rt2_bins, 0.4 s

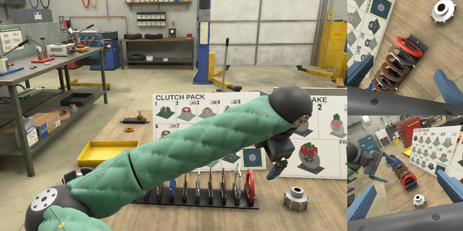R 702 -171 1121, 39 89 -22, 90 -42 -14, 110. L 716 138 999, 54 2 -84, -82 -22 -53, 110. Base. Camera 66 385 1359, 94 -2 -35, -3 -100 -1

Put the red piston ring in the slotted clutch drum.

0 128 127 128 128 128 128 0 151 108 90 171 154 109 0 128 128 128
